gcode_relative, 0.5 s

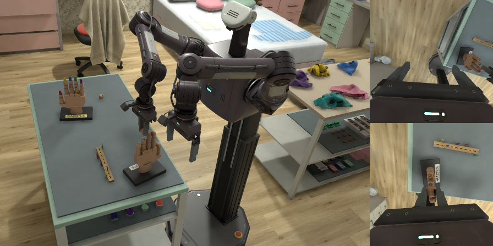R 461 -71 1098, 0 0 -100, 1 -100 0, 23. L 526 246 1266, 0 0 -100, 0 -100 0, 110. Base. Camera 1094 873 1978, -55 -60 -59, -78 61 10

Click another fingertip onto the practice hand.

T1 G91 G1 X-0.2 Y-0.4 Z-7.0 A0.0 B0.0 C0.0 S0.0
